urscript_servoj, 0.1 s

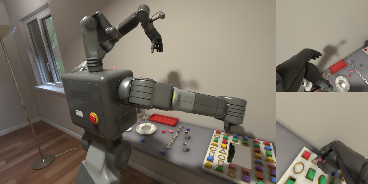R joints 64 53 -84 57 79 -31 8, 588 -463 54, 0 0 -100, 100 -1 0, 8, tips 15 32 124, 24 55 125, 6 56 125, -10 42 56, -22 42 51. L joints 128 4 -77 75 88 -103 72, 420 -66 591, 0 0 -100, -100 0 0, 96, tips 15 12 123, 21 -106 124, 4 -106 125, -13 -107 122, -28 -104 102. Torso joints 376. Base. Camera -379 -496 608, 76 58 -29, 58 -81 -9
servoj([1.1097, 0.9333, -1.4724, 1.0030, 1.3845, -0.5452, 0.1461]) # right
rq_move(234) # right
set_thumb([0.015, 0.032, 0.124]) # right
set_index([0.024, 0.055, 0.125]) # right
set_middle([0.006, 0.056, 0.125]) # right
set_ring([-0.010, 0.042, 0.056]) # right
set_little([-0.022, 0.042, 0.051]) # right
servoj([2.2406, 0.0655, -1.3360, 1.3147, 1.5312, -1.8048, 1.2484]) # left
rq_move(0) # left
set_thumb([0.015, 0.012, 0.123]) # left
set_index([0.021, -0.106, 0.124]) # left
set_middle([0.004, -0.106, 0.125]) # left
set_ring([-0.013, -0.107, 0.122]) # left
set_little([-0.028, -0.104, 0.102]) # left
set_torso([0.376])
set_base([0.000, 0.000, 0.0000])

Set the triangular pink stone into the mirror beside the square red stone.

servoj([1.1012, 0.9238, -1.4745, 0.9934, 1.3741, -0.5364, 0.1631]) # right
rq_move(255) # right
set_thumb([0.016, 0.045, 0.120]) # right
set_index([0.022, 0.048, 0.123]) # right
set_middle([0.006, 0.050, 0.122]) # right
set_little([-0.021, 0.041, 0.051]) # right
set_base([0.000, 0.000, -0.0001])
